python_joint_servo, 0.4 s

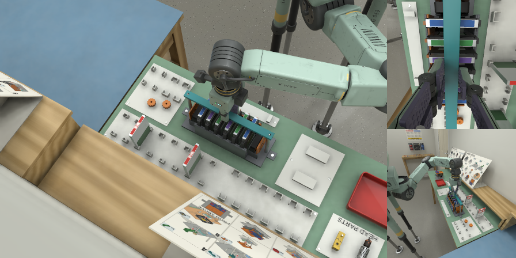R joints -42 110 70 115 63 98 19, 595 -144 143, 0 0 -100, 99 -14 0, 19. Torso joints 594. Base. Camera 1029 36 1146, -33 -22 -92, -39 92 -9
arm.servo_j([-0.734, 1.923, 1.226, 2.015, 1.100, 1.706, 0.338])
arm.gripper.move(0.019)
torso.move(0.594)
base.move(0.000, 0.000, 0.000)

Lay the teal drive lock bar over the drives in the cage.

arm.servo_j([-0.736, 1.909, 1.249, 2.033, 1.121, 1.689, 0.334])
arm.gripper.move(0.000)
